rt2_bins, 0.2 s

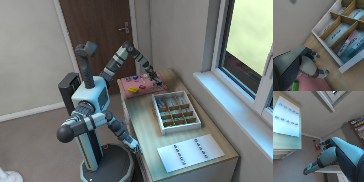R 440 -332 992, 1 0 -100, 97 -25 1, 61, tips 13 -11 103, 12 90 104, 5 37 62, -8 34 55. L 428 459 861, -18 -13 -97, -88 -42 22, 34, tips 12 -8 104, 12 -71 106, 5 -37 62, -8 -34 55. Base. Camera 742 -1071 2025, -25 76 -60, 96 25 -9

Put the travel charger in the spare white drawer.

0 128 128 128 128 128 128 62 128 128 128 128 128 128 128 128 128 128 128 128 114 163 129 131 123 129 149 128 128 128 128 128 128 128 128 128 128 128 128 128 128 128
